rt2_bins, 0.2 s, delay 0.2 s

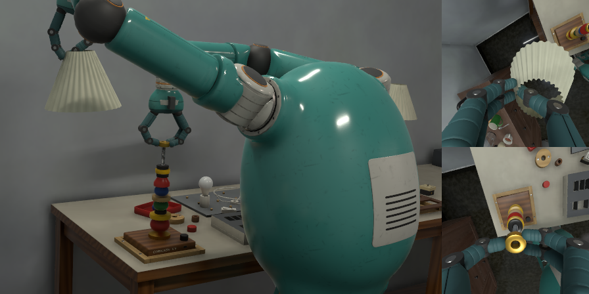R 371 149 272, 1 0 -100, -33 -94 -1, 21, tips 0 -21 129, 12 17 131, -12 18 131. L 391 424 502, 13 17 -98, -61 -76 -22, 0, tips 0 9 145, 12 -5 146, -12 -6 146. Base. Camera -885 1181 601, 70 -69 -19, -69 -72 7

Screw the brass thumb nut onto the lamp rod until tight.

0 128 128 126 128 128 128 242 128 128 128 128 128 128 128 128 128 128 128 128 128 128 128 255 128 128 128 128 128 128 128 128 128 128 128 128
